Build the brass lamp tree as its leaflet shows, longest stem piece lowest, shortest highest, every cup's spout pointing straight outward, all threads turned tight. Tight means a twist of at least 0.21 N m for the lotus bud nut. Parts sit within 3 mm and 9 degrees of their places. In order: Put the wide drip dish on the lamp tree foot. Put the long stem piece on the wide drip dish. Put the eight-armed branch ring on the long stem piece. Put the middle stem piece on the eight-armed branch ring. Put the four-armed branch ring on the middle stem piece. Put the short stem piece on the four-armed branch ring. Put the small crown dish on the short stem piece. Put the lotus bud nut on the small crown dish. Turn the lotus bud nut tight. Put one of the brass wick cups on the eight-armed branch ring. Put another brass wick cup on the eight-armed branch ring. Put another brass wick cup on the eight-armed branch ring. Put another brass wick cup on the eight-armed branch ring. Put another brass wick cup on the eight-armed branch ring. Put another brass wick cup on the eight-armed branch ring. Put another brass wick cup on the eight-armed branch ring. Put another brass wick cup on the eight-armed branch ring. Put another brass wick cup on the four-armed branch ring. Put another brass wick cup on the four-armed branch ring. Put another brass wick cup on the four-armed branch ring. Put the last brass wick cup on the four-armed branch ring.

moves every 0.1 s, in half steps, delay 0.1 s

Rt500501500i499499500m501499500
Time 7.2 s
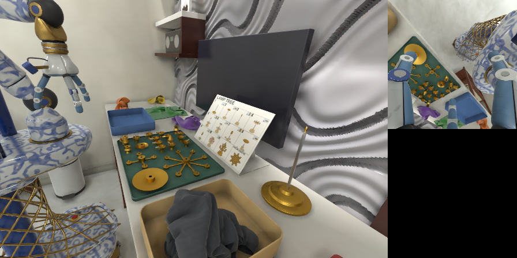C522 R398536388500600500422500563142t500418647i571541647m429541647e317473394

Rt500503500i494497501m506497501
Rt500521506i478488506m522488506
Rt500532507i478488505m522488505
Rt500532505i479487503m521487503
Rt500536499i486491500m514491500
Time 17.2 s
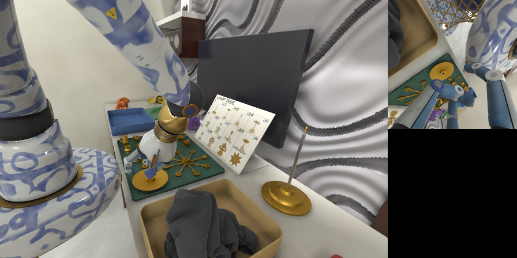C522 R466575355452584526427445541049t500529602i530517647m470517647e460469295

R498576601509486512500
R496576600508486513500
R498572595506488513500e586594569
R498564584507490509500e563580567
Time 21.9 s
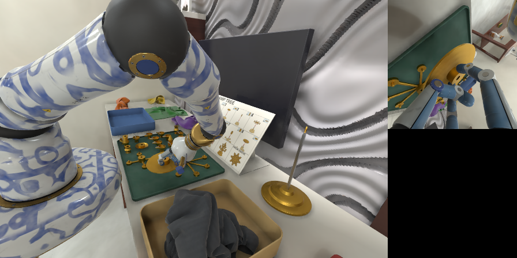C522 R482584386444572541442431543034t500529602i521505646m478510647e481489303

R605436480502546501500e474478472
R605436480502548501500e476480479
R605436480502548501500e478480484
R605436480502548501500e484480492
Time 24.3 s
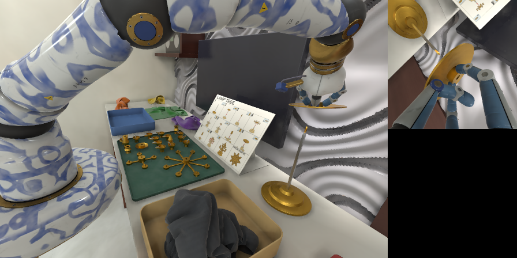C522 R586526371543572555544430557033t500529602i520504646m479511647e481483313

R498502499504500499500
R498510499506500500500
R496522499508500503500
R496530501512498502500
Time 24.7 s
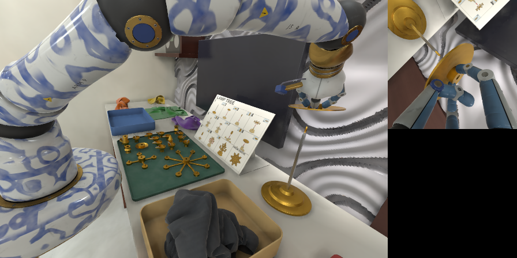C522 R586528371542570558544428554033t500529602i520504646m479511647e481484311

R496536499516498504500
R497538497516500503500
R496538501514500503500
R496534501510500501500
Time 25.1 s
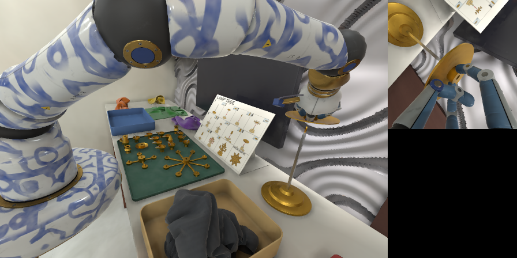C522 R585537371540564566546424546033t500529602i520504646m479511647e482490305

R496532499506500500500
R498530499504500499500
R497530501
R498530499
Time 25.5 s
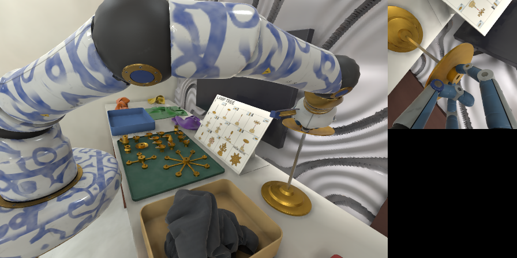C522 R585544372540562568546423544033t500529602i520504646m479511647e483494302

R499536497
R498546499
R498560499
R498574499e510532495
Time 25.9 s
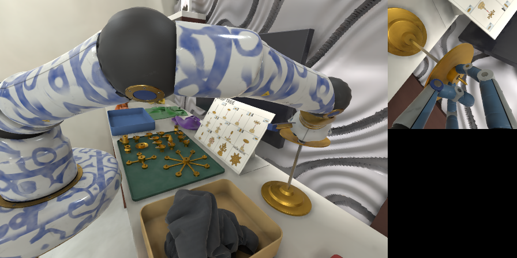C522 R585555372540562568546423544033t500529602i520504646m479511647e485500301

R498580499
R498586499
R498586499
R498584499
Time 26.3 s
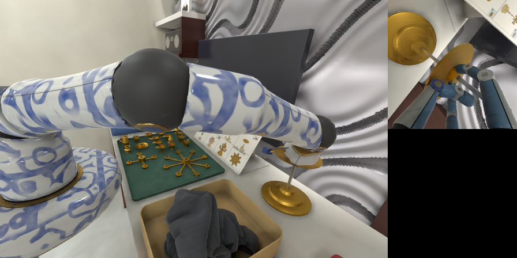C522 R585574372540562568546423543033t500529602i520504646m479511647e488510300

R496584501
R496584501
R496578501e509542512
R497568501e510522525
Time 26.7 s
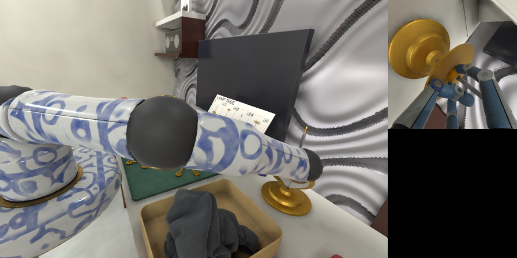C522 R585593372540562568546423543033t500529602i520504646m478511647e490522301

R498550499e510508527
R498530499498500499500e507498522
R496516499e504496512
R496506499
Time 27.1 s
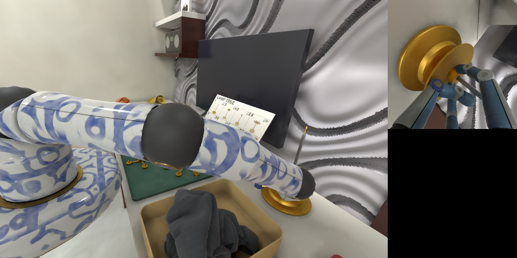C522 R585602372540562568546423544033t500529602i520504646m478511647e491524306

R498500499
Ri500509501m503501499
Rt500498501i500516501m505501499
R498498499i501520501m507501498
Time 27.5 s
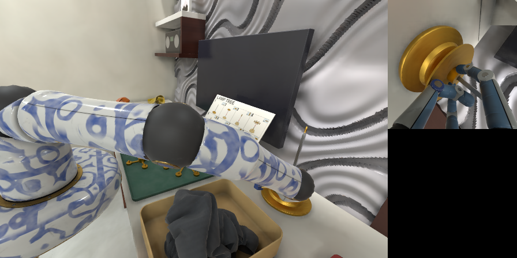C522 R584602372540562567546423544036t500529602i521509647m477512647e491524306

Rt500498501i509514500m497505499
Ri513503499m491508499
Rt500499500i510494499m489508499
R499502502i503492500m489505500
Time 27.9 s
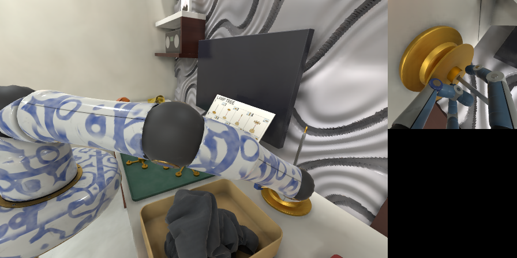C522 R584602372540562567546423544051t500527602i532518646m469519646e491523306

Rt500501500i499493500m498499501
Rt500503501m502497501
Rt500503498m504496501
Rt500502495
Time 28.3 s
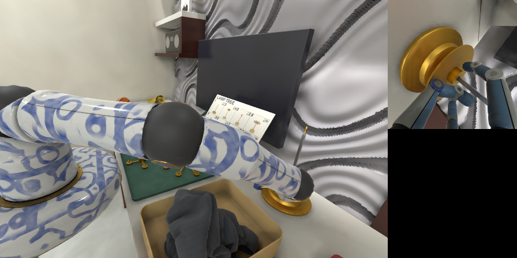C522 R584602372540562567546423544050t500530602i531513646m469517647e491524306

Rt500500498
Rt500498501m501499500
Rt500498504
Rt500497506
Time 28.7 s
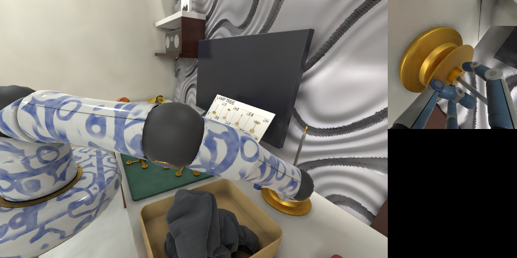C522 R584602372540562568546423544048t500529601i531513646m470516647e491524306

Rt500497507
Rt500497506
R502498501501502498500t500498502
R502494501503502497500t500500496
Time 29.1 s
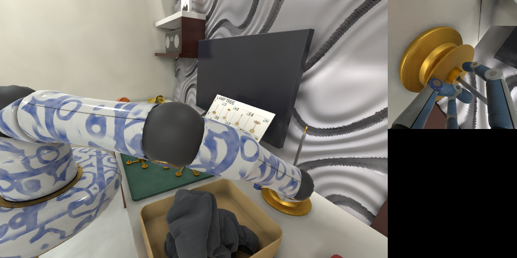C522 R585602372541561567546422543046t500526607i531513646m470516647e491524306

R503488503505504493500t500502491
R504486506505506491500t500503489
R507484509506508489500t500503495i500501500e498500489
R507486511506508489500t500501502i499503500m500501499e498494495
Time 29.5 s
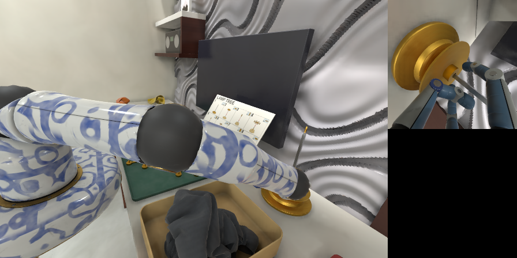C522 R586599373547557568543418539048t500529596i531513646m470516647e490523303

R507490511506508489500t500500505e498498495
R507496509504506489500t500499504i499503500e500502500
R506498506503506492500m500501500e500502500
R502500505501504496500t500499501e501506498
